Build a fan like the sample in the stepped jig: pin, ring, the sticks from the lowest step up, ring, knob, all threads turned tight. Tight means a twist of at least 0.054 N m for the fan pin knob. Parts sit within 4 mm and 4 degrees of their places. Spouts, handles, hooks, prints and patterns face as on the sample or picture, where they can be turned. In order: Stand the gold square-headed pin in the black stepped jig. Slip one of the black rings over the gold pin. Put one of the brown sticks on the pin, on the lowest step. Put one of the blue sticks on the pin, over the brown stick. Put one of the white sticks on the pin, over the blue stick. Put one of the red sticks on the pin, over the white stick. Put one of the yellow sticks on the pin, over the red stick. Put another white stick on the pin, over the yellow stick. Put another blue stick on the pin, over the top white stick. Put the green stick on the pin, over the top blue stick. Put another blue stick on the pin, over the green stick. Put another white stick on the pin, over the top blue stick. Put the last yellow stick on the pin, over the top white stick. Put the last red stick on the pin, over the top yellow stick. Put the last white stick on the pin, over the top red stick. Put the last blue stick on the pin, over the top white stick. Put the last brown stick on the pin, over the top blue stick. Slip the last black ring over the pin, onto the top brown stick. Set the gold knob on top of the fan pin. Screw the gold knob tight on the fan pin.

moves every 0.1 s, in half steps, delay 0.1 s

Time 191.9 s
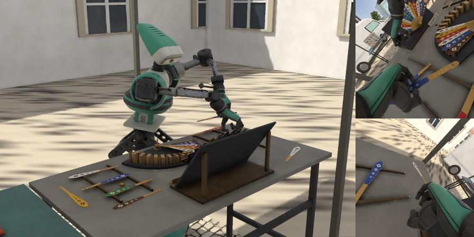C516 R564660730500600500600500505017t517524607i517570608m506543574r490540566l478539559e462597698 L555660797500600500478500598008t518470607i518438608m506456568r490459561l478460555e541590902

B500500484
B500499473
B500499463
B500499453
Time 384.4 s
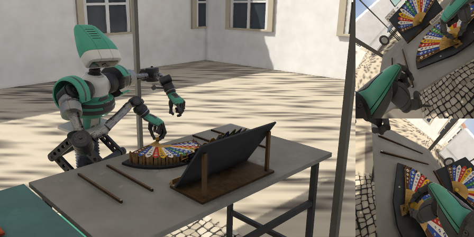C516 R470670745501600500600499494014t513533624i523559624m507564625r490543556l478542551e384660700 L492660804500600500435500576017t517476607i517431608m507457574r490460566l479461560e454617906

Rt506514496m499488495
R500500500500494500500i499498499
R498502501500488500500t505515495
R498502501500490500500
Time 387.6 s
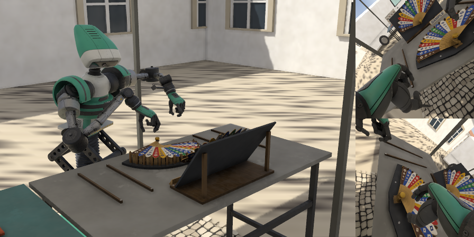C516 R456655732501600500600499509040t515520624i524574625m506574625r490540566l479539559e369652689 L492660804500600500435500576017t517476607i517431608m507457574r490460566l479461560e454617906

R429480428499488502500
R443484441499490502500
R460488459501494502500
R472492472501496502500
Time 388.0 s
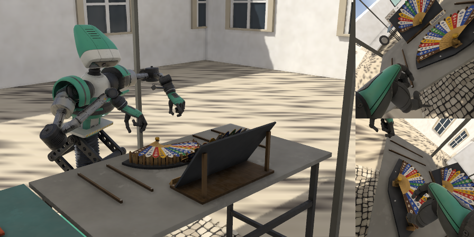C516 R442651718501600500599500516040t515520624i524574625m506574625r490540566l479539559e351646685 L492660804500600499435500576017t517476607i517431608m507457574r490460566l479461560e454617906

R486496485
R494498493500498500500
R499500498
hold
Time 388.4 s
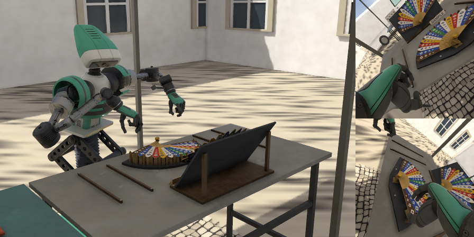C516 R440650716500600500598500518040t515520624i524574625m506574625r490540566l479539559e348645685 L492660804500600500435500576017t517476607i517431608m507457574r490460566l479461560e454617906

hold
hold
hold
hold
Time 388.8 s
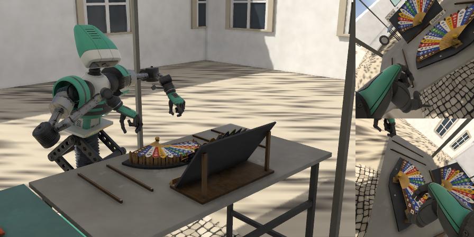C516 R440651716500600500598500518040t515520624i524574625m506574625r490540566l479539559e348645685 L492660804500600500435500576017t517476607i517431608m507457574r490460566l479461560e454617906

hold
hold
hold
hold
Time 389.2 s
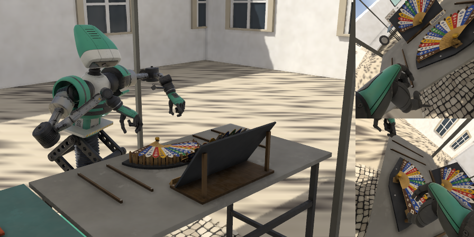C516 R440651716500600500598500518040t515520624i524574625m506574625r490540566l479539559e348645685 L492660804500600500435500576017t517476607i517431608m507457574r490460566l479461560e454617906

done
